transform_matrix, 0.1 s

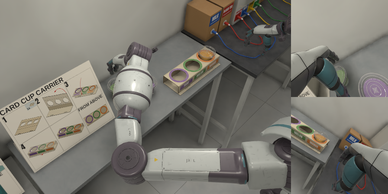R 638 -359 970, 9 2 -100, 98 16 9, 75, tips 21 10 153, 30 106 155, 6 105 155. L 847 314 973, 0 1 -100, -98 -22 0, 119, tips 22 14 152, 30 -130 153, 6 -130 155. Base. Camera -16 805 1982, 53 -38 -76, -58 -82 0
right matrix: -0.160 0.983 0.090 0.638 0.987 0.159 0.016 -0.359 0.001 0.091 -0.996 0.970; gripper: 0.075; thumb: 0.021 0.010 0.153; index: 0.030 0.106 0.155; middle: 0.006 0.105 0.155
left matrix: 0.219 -0.976 0.000 0.847 -0.976 -0.219 0.006 0.314 -0.005 -0.001 -1.000 0.973; gripper: 0.119; thumb: 0.022 0.014 0.152; index: 0.030 -0.130 0.153; middle: 0.006 -0.130 0.155
base: 0.000 0.000 0.000

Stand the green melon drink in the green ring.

right matrix: -0.160 0.983 0.089 0.638 0.987 0.159 0.015 -0.359 0.000 0.090 -0.996 0.970; thumb: 0.021 0.010 0.154
left matrix: 0.220 -0.976 0.003 0.851 -0.976 -0.220 0.008 0.344 -0.007 -0.004 -1.000 0.973; thumb: 0.022 0.013 0.152
